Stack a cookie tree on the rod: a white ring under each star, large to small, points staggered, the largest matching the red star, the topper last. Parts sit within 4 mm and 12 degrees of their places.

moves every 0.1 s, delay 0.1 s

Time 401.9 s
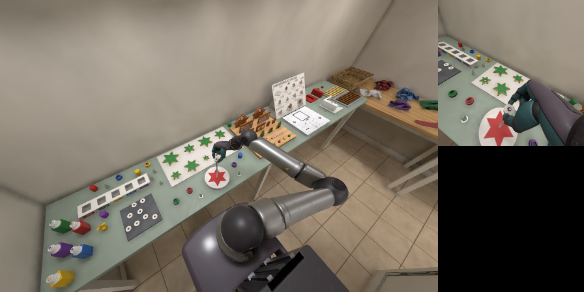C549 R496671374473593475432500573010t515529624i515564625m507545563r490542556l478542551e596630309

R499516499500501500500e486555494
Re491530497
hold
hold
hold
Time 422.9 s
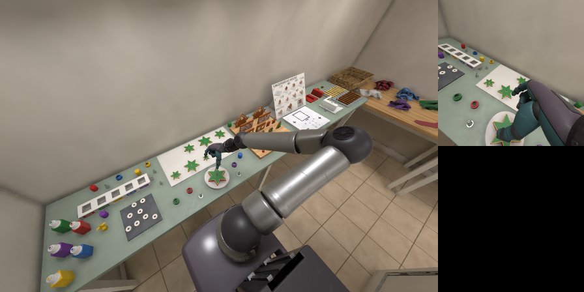C549 R487669368474593474431500572055t515499624i515594625m507543574r490540566l479539560e581576316

R445496460500491501500
R445501459500491501500
R446504459500491501500
R446507459500491500500
R447511459500491500500
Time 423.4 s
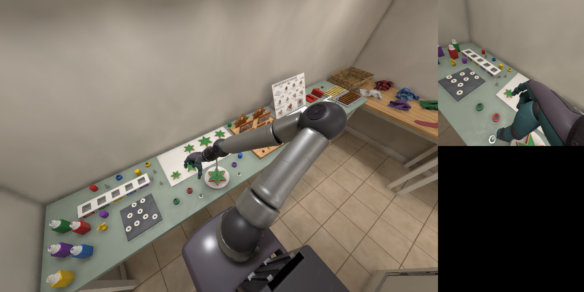C549 R464668351477593471421500562055t515499624i515594625m507543574r490540566l479539560e565565326

R447514459500491500500
R448517460500491500500
R449520461500491500500
R450524462500491500500
R452529463501491500500
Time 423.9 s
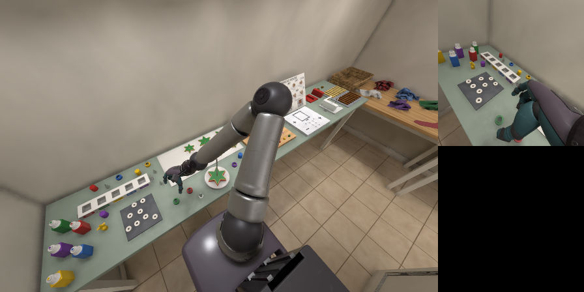C549 R442676333481593468414501551055t515499624i515594625m507543574r490540566l479539560e534559339

R454534464501492501500
R458539465501492500500
R461544468500493500500
R465548471500494500500
R470551475500494500500
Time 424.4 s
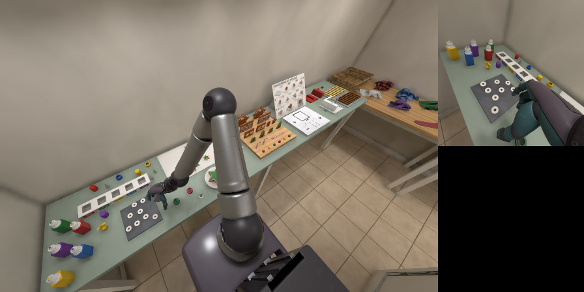C549 R423692319485593466408500540055t515499624i515594625m507543574r490540566l479539560e501568347

R477549480
R484542485501496500500
R491529491
R496516495
R499507498
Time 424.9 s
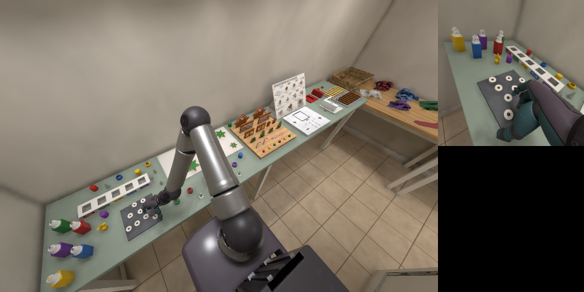C549 R415710312488593465406500535055t515499624i515594625m507543574r490540566l479539560e481585350

hold
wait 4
R502499500
R503499500
hold
hold
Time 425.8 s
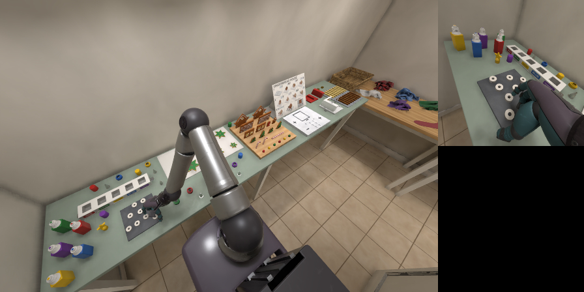C549 R414711312488593465406500535055t515499624i515594625m507543574r490540566l479539560e480587351

hold
R501501502t500507500i500494500
R502502503t500513500i500487500
R502504504t500513500i500488500
R502506504499500501500t500512500i500488500
R502508503t500511500i500493500
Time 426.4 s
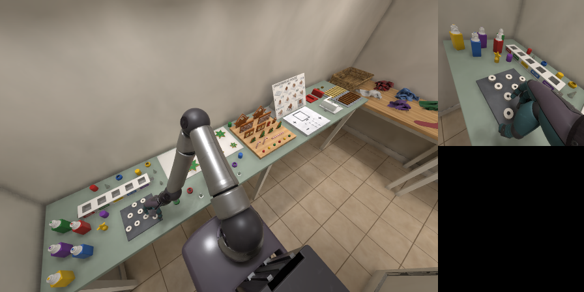C549 R415712313488593466406500535038t515510624i515583625m507543574r490540566l479539560e480588351

R502508503i500495500
R502508502t500502500i500496500
R501508501t500498500i500499500
R501508500t501502500i501495500m500500499l500500499
R501507500t500502500i500498500m499500500l500501500
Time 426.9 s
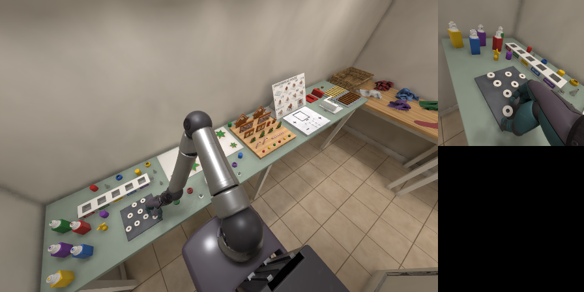C549 R415716314487593465406500535025t515519624i515574625m507543574r490540566l479539560e482593354

R501506500t500504499i500496499l500500499
R501505500t500501500i500501500l500500501
hold
hold
Rt500499500
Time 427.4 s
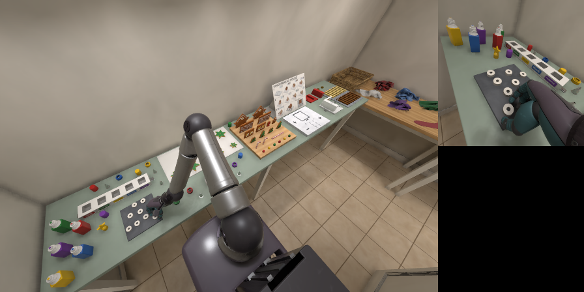C549 R415718314487593465406500535021t515522624i515572625m506543574r490540566l479539560e481596354

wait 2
Rt500505500i500495500
Rt500505500
hold
Rt500504500i500495500
hold
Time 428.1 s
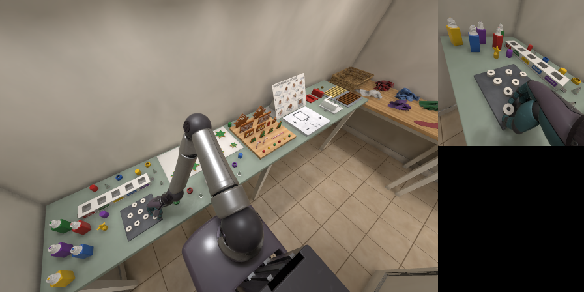C549 R415719314487593465406500535015t515525624i516568625m506543574r490540566l478539560e481596354

Rt500503500i500495500
Rt500504500i500495500
Rt500502499i500497499l500500499
Rt500506499i500494498m501500499r500500499l501500498
Rt501510497i501490496m501500497r500500497l501500497
R501494500t501511497i501490497
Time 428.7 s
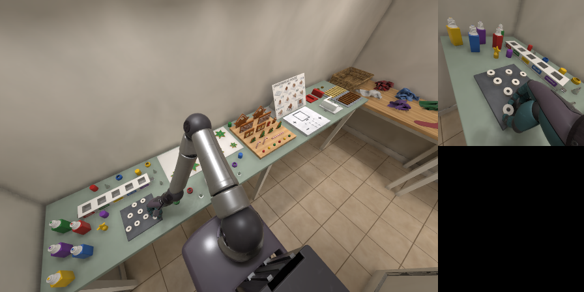C549 R415719314487593465406500535011t515528624i516564626m506543574r490540566l478539560e481596354

R501483500t501512497i502490497m500500497r500500497l501500497
R506469503500501500500m500500497r500500497
R514458509500502500500m500500497l500500498
R525453516500504500500i501490497m500500497r500500497l500500498
R536453524500505500500
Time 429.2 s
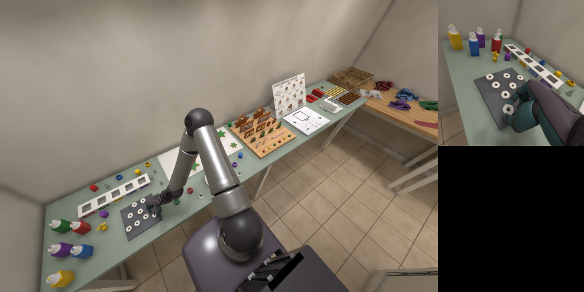C549 R416710315487593465407500536009t515529624i516563625m507543569r490540561l479539555e485587353

R544457529500506500500m500500497r500501497l500501498
R548460533500507500500
R551464534500508500500m500500497l500501498
R552466535500509500500
R553468535500510500500m500501498r499501499l500501499
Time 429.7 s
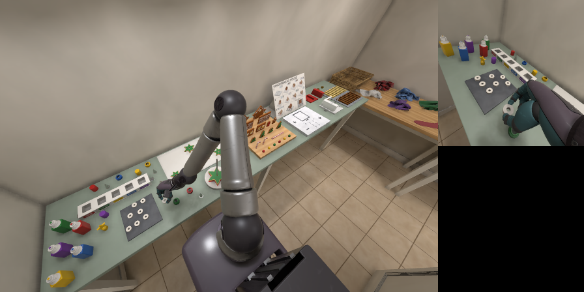C549 R431693326484593467410500543009t515529624i516563625m507543565r490541558l479540553e512570350

R553469536500510500500
R553470536500510500500
R553471536500510500500m500501499r500502499
R554471537500510500500
R554471537500510500500
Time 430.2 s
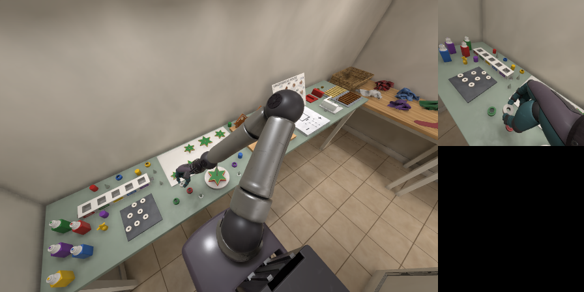C549 R453680342479593469417500556010t515529624i516563625m507544563r490542557l478541551e548566339

R554472538500510500500
R554473537500509500500
R554476538499508500500
R555479538499507500500
R552484536500507500500
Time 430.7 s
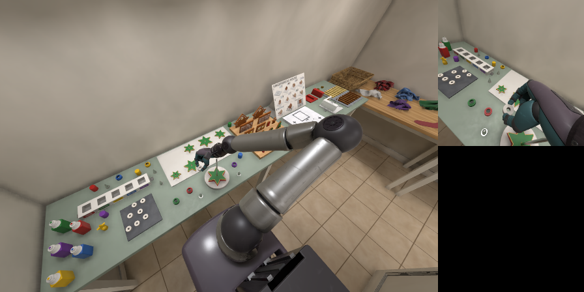C549 R478667360475593473427500568010t515529624i516563625m507545562r490543556l478541551e576572319

R546491531500505500500
R534496523500504500500
R521500514
R510500507
R504501503500500499500
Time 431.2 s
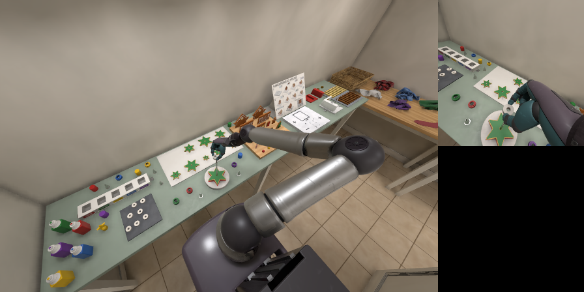C549 R495663373472593475432500573010t515529624i516563625m507545562r490543556l478541551e586579310

hold
hold
hold
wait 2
R498500498
hold
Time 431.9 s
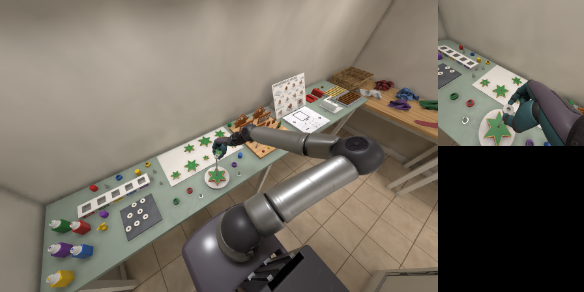C549 R497663374473593475432500573010t515529624i516563625m507545562r490543556l478541551e586579310

hold
hold
hold
R499505499e502506502
R499511499
R499515499
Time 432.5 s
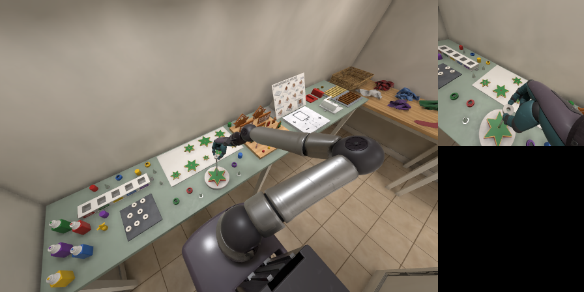C549 R496664374473593475432500573010t515529624i516563625m507545562r490543556l478541551e586579311

R500516499
R499517499
R499519499
R499527499
R500536499
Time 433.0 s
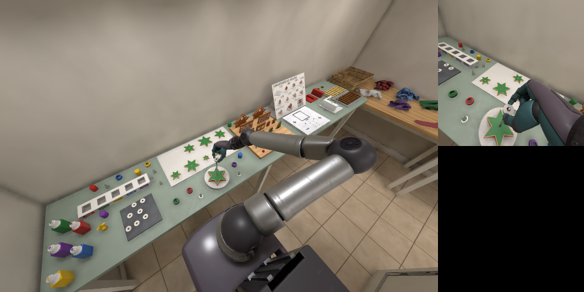C549 R496670374473593474432500573010t515529624i516563625m507545562r490543556l478541551e587583314

R500544499
R499548499
R500551499
R500552499
R500551499
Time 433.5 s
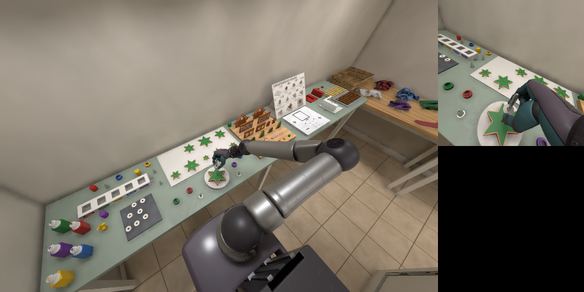C549 R496689374473593474432500573010t515529624i516563625m507545562r490543556l478541551e587593321

R499547499
R499538499
R500528499
R500516499
R500508499
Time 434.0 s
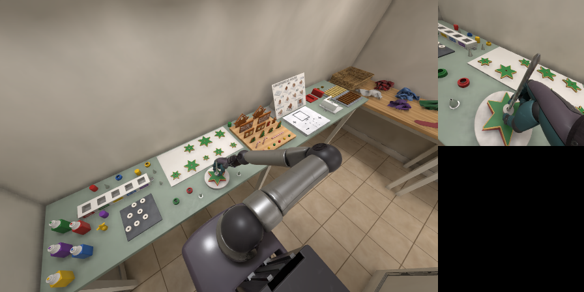C549 R496708374473593474432500573010t515529624i516563625m507545562r490543556l478541551e586606327

hold
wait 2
Rt500508498i501493498
Rt500503499i500498499
Rt500499500i500501500
Rt500497500i500503500
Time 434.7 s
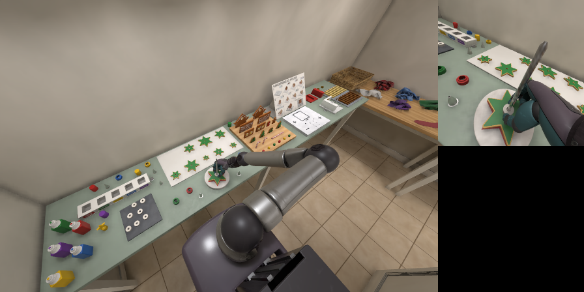C549 R496710374473593475432500573011t515529624i515565625m507545562r490543556l478541551e586608328

Rt500495500i500504500
Rt500482500i500517500m500499505r500498503l500499502
Rt500476500i500524500m500498507r500498506l501498505
Rm500499508r500499504l500499504
Rt500490500i500510500m499500506r500500502
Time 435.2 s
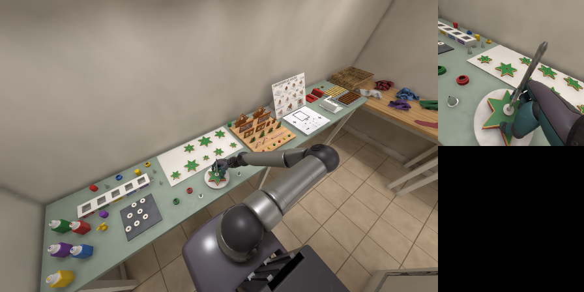C549 R496710374473593475432500573042t515508624i515586625m507543568r490541560l478540555e586608328

Rm499500505r500500502l500500502
hold
Rr500500502
R500498500r500500502l501500502
R502489502500501500500r500500502
R503478506500502500500r500500502e504488492
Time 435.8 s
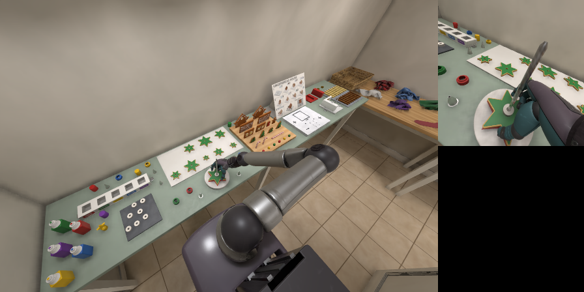C549 R496710374473593474432500573051t515502624i515592625m506543574r490541563l478540557e586608328

R503467519500505500500l500500501e500480495
R502462533501509500500r500499501e492473502
R498464549501513500500r500499501e482469513
R493470557500516500500e473471523
R487478562500519500500
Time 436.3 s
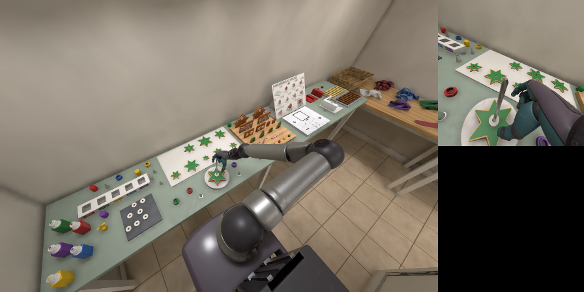C549 R497698384471593478439500579051t515502624i515591625m506543574r490540566l478540559e584599328

R483485564500521500500
R478491564501522500500
R476496564501523500500
R474502563501523500500
R473507562501524500500
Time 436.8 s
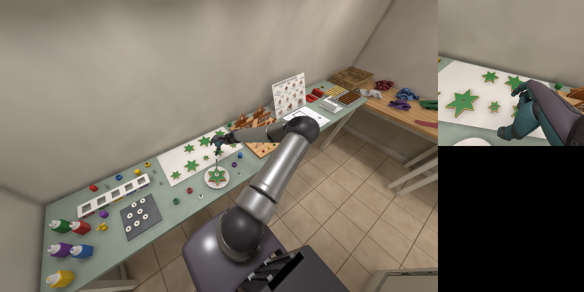C549 R490692412465593487466501594051t515502624i515591625m506543574r490540566l478540559e564587343

R473512561501523500500
R473517559501522499500
R475525557501521499500
R476531552501519499500
R481536542502515499500
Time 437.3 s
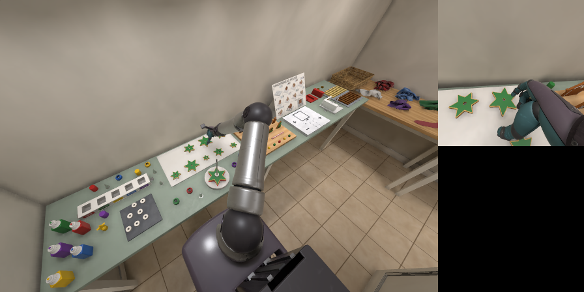C549 R478698439462593498498501600051t515502624i515591625m506543574r490540566l478540559e529587358

R487536529501511499500
R494528516501507499500
R498518506
hold
R501504499
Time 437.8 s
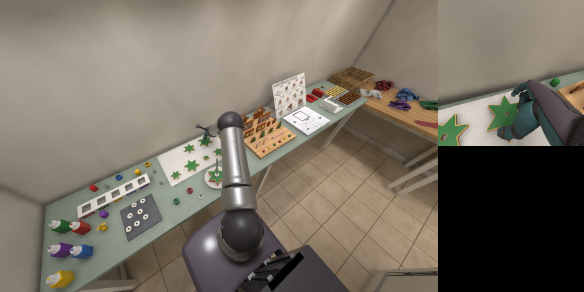C549 R473711452463593505514500599051t515502624i515591625m506543574r490540566l478540559e510600362

hold
hold
hold
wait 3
R501499498
hold
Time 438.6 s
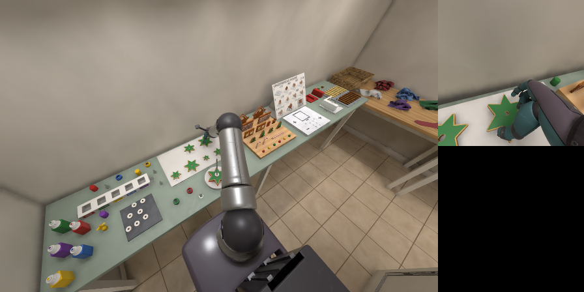C549 R473712452463593506514500599051t515502624i515591625m506543574r490540566l478540559e510601363

R501498499
hold
hold
R501507499500501500500
R501515499500502500500
R501519498
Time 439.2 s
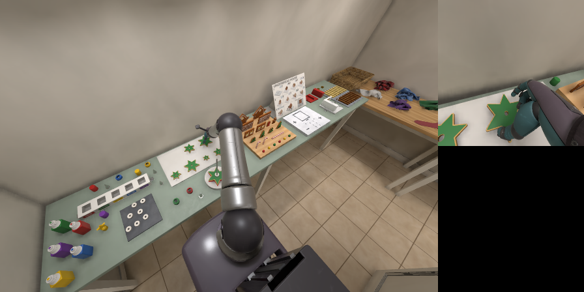C549 R473712452463593506514500599051t515502624i515591625m506543574r490540566l478540559e510601363

R501516499
R501511499
R501507499
hold
hold
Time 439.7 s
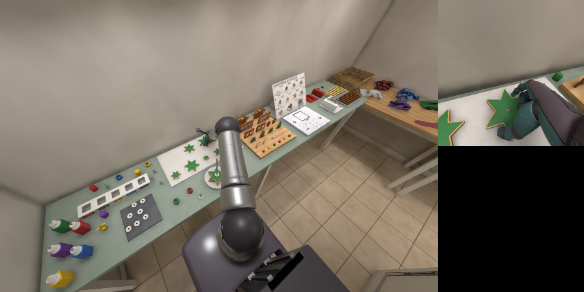C549 R473719452463593506516500599051t515502624i515591625m506543574r490540566l478540559e508607364

hold
Rt500505500i500495500
hold
Rt500505500i500495500
R500500499t500505500i500495500
Rt500505500i500495500
Rt499502500i500498500
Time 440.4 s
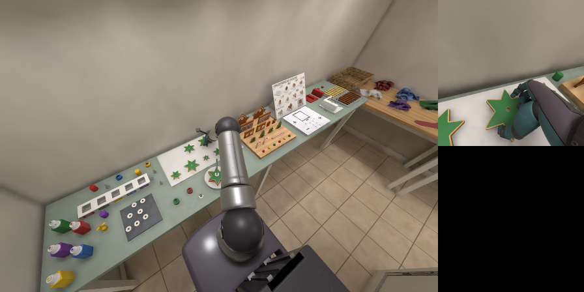C549 R473719452463593506516500599045t516505624i515586625m506543574r490540566l478540559e508607364

Rt499507500i500495500m500500499r500500499l501500499
Rt500511500i501490500m501500497r500500497l501500497
R500494499t500513500i501488500
R501484498t500514500i501488500m500500497r500500497l500500497
R502469493m500500497r500500497
R505456484501499500500m500500497r500500497l500500498
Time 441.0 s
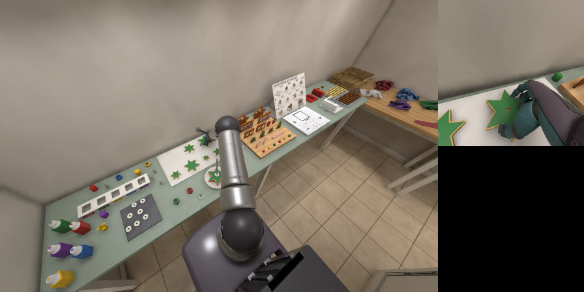C549 R473718451464593506516500599042t515507624i515585626m507543571r490540563l479540556e508605363

R508449474500498500500m500500497r500500497l501501498
R511447465500497500500
R512449458500496500500i500487499m500500497r500501497l500501498
R513451453500495500500
R514453451499494500500m500500497l500500498
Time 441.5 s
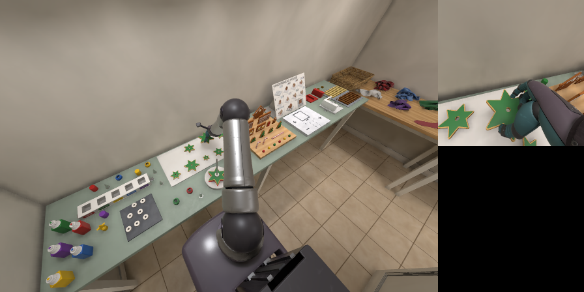C549 R477696439463593506513499599042t515507625i515584626m506543566r490540558l479541553e513583357

R515454449499494500500
R515456448499494500500t501513499i501488499m500501498r499501499l500501499
R515458446500494500500
R516461445500494500500
R517463444499494501500m500501500r500502499
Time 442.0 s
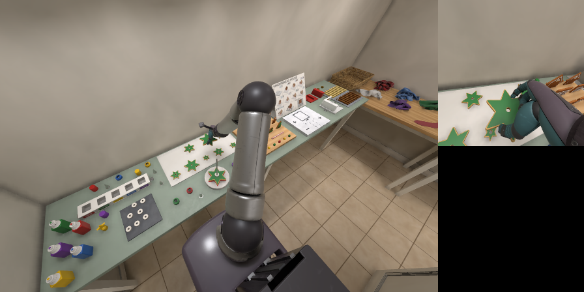C549 R484677417463593503505499600043t515507624i515584625m506544563r490541557l478542551e525561342

R517466443499494501500
R517470441499494500500
R518476439500495500500
R518483437500495500500
R517490440
